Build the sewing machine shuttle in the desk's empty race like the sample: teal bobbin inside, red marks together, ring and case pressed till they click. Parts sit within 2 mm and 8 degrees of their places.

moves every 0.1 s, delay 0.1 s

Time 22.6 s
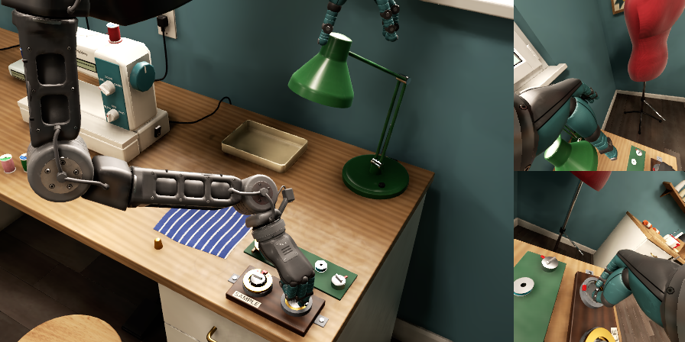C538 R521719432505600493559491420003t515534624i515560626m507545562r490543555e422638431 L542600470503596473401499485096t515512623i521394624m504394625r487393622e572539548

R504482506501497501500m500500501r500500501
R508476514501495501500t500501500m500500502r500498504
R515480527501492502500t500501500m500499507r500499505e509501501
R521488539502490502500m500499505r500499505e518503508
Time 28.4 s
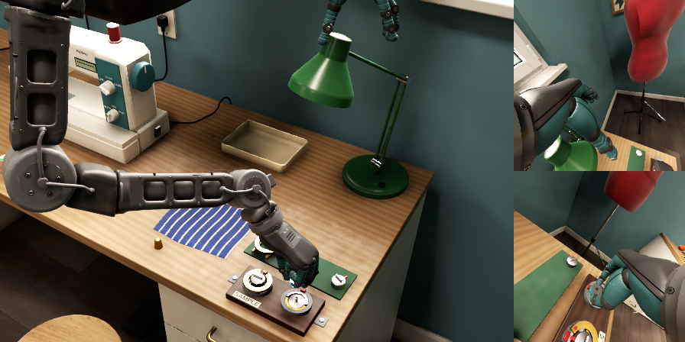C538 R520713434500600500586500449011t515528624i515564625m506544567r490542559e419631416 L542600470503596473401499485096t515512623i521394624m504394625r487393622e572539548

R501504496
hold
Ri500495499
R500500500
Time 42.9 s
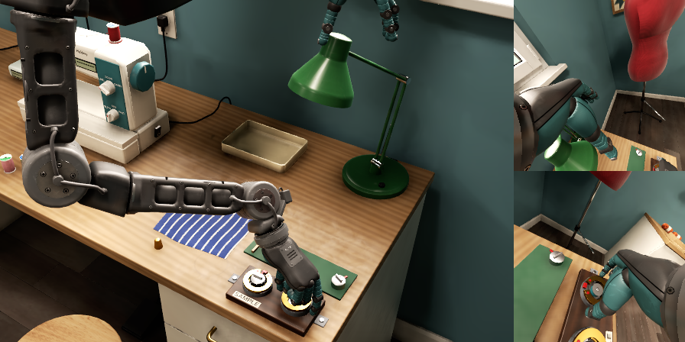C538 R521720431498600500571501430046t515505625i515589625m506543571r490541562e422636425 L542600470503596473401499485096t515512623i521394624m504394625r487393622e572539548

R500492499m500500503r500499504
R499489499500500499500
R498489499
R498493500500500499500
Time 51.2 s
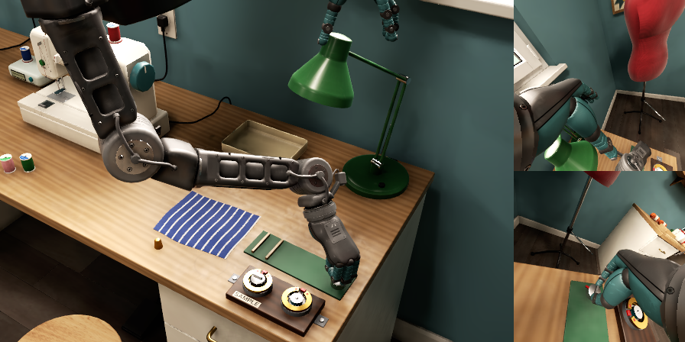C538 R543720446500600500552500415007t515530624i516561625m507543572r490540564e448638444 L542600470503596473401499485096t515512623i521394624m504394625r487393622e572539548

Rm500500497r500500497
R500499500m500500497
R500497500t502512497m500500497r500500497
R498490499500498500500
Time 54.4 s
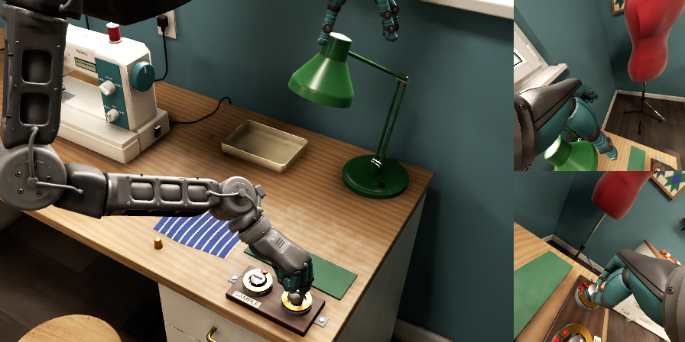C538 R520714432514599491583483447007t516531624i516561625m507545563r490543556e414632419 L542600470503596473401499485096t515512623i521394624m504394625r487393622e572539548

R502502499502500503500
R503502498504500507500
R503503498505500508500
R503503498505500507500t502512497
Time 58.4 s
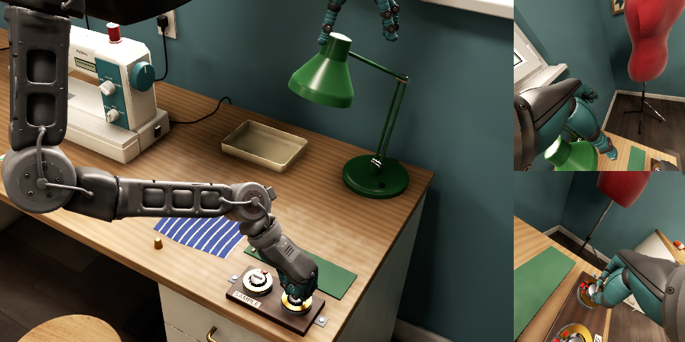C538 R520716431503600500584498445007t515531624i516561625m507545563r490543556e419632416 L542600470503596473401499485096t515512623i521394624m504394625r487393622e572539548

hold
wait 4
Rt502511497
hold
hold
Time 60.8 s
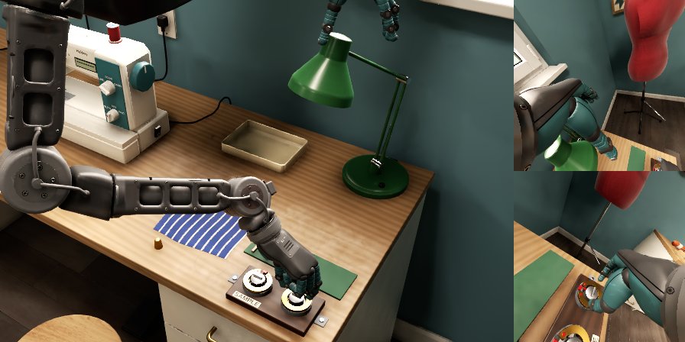C538 R520710431505600500583496444026t515518624i515575625m506543574r490540566e416630415 L542600470503596473401499485096t515512623i521394624m504394625r487393622e572539548

R485475504498500491500
R480477505497500488500
R477479505497500486500
R477480505497500484500e466486499
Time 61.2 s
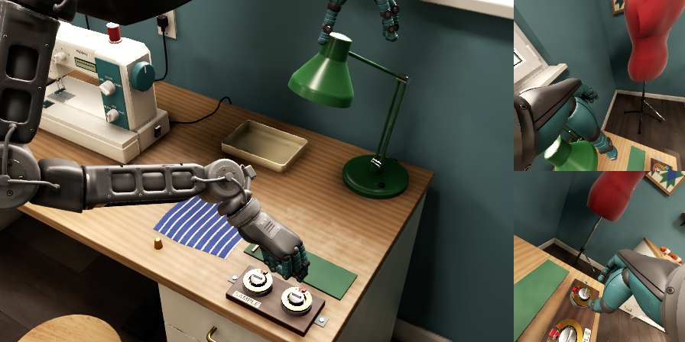C538 R513700433520598496581481445026t515518624i515575625m506543574r490540566e403626414 L542600470503596473401499485096t515512623i521394624m504394625r487393622e572539548

R478481505497500484500e470487500
R482482505496500484500e473489502
R488485504497500486500e480492504
R494491503498500490500
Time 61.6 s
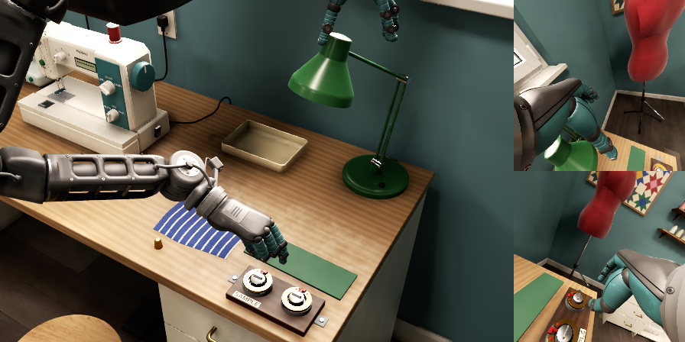C538 R506692435541591492575461446026t515518624i515575625m506543574r490540566e392622414 L542600470503596473401499485096t515512623i521394624m504394625r487393622e572539548

R498496501499500495500
hold
hold
hold
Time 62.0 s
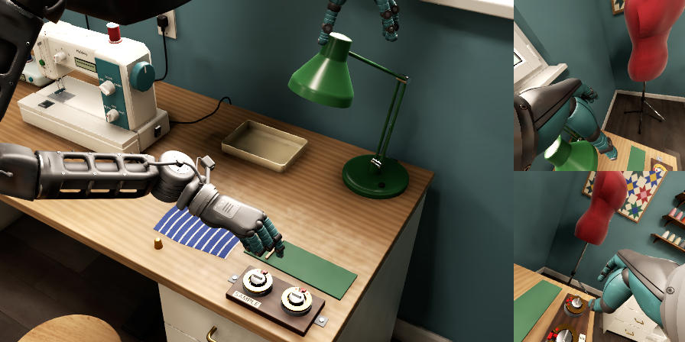C538 R505691435545589491573457446026t515518624i515575625m506543574r490540566e391621415 L542600470503596473401499485096t515512623i521394624m504394625r487393622e572539548

hold
hold
hold
hold
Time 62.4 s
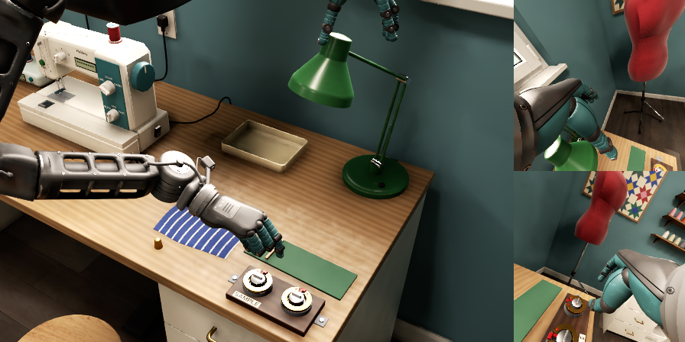C538 R505691435545589491573457446026t515518624i515575625m506543574r490540566e391621415 L542600470503596473401499485096t515512623i521394624m504394625r487393622e572539548

hold
hold
hold
hold
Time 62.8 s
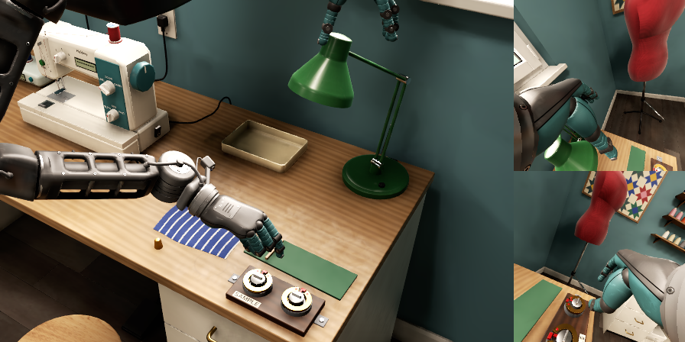C538 R505691435545589491573457446026t515518624i515575625m506543574r490540566e391621415 L542600470503596473401499485096t515512623i521394624m504394625r487393622e572539548

done
